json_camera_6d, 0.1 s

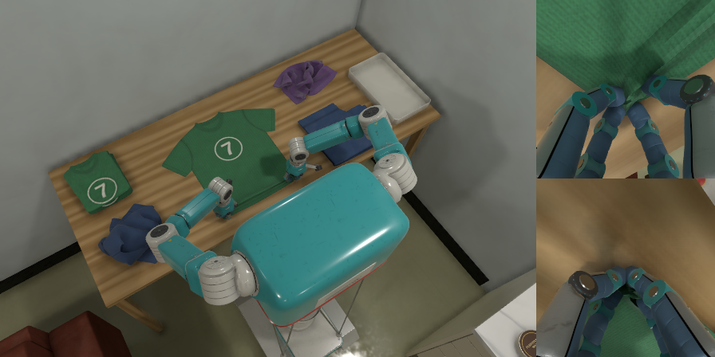R 111 -9 1768, 0 47 88, -85 46 -25, 16, tips 0 -7 124, 5 0 126, 0 22 122, -12 0 124. L -169 139 1690, 0 47 88, 85 -46 25, 21, tips 0 25 123, 9 0 124, 0 -9 126, -11 0 126. Base. Camera 2351, 0 -47 -88
{"right": {"position": [0.111, -0.009, 1.768], "rotation": [0.520, 0.756, -0.398, -0.854, 0.457, -0.247], "gripper": 0.016, "thumb": [0.000, -0.007, 0.124], "index": [0.005, 0.000, 0.126], "middle": [0.000, 0.022, 0.122], "ring": [-0.012, 0.000, 0.124]}, "left": {"position": [-0.169, 0.139, 1.690], "rotation": [-0.524, -0.752, 0.400, 0.852, -0.460, 0.251], "gripper": 0.021, "thumb": [0.000, 0.025, 0.123], "index": [0.009, 0.000, 0.124], "middle": [0.000, -0.009, 0.126], "ring": [-0.011, 0.000, 0.126]}, "base": [0.000, 0.000, 0.000]}

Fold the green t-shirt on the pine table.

{"right": {"position": [0.112, -0.008, 1.773], "rotation": [0.519, 0.756, -0.400, -0.855, 0.458, -0.244], "gripper": 0.000, "thumb": [0.000, 0.027, 0.094], "index": [-0.035, 0.000, 0.074], "middle": [0.000, -0.017, 0.092], "ring": [0.032, 0.000, 0.079]}, "left": {"position": [-0.170, 0.142, 1.693], "rotation": [-0.525, -0.750, 0.404, 0.851, -0.458, 0.255], "gripper": 0.000, "thumb": [0.000, 0.010, 0.117], "index": [-0.010, 0.000, 0.110], "middle": [0.000, 0.015, 0.110], "ring": [0.013, 0.000, 0.110]}, "base": [0.000, 0.000, 0.000]}
